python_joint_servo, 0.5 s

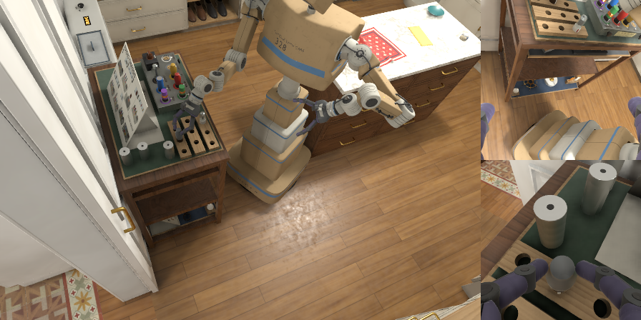R joints 43 -12 -7 63 25 -60 74, 665 -188 990, 70 0 -71, 0 -100 1, 26, tips 0 -21 146, 0 22 146. L joints 55 68 -28 129 -73 18 -150, 354 222 1148, 26 -69 -67, -61 -66 44, 126, tips 0 75 146, 0 -74 147. Torso joints 589. Base. Camera 1260 525 2224, -45 -28 -85, -63 77 8
right.servo_j([0.753, -0.209, -0.119, 1.096, 0.431, -1.041, 1.300])
right.gripper.move(0.026)
right.move_thumb(0.000, -0.021, 0.146)
right.move_index(0.000, 0.022, 0.146)
left.servo_j([0.957, 1.188, -0.484, 2.250, -1.268, 0.311, -2.618])
left.gripper.move(0.126)
left.move_thumb(0.000, 0.075, 0.146)
left.move_index(0.000, -0.074, 0.147)
torso.move(0.589)
base.move(0.000, 0.000, 0.000)

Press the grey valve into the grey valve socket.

right.servo_j([0.752, -0.209, -0.116, 1.095, 0.428, -1.037, 1.300])
right.gripper.move(0.002)
right.move_thumb(0.000, 0.008, 0.133)
right.move_index(0.000, -0.017, 0.126)
left.servo_j([0.958, 1.188, -0.484, 2.249, -1.268, 0.311, -2.618])
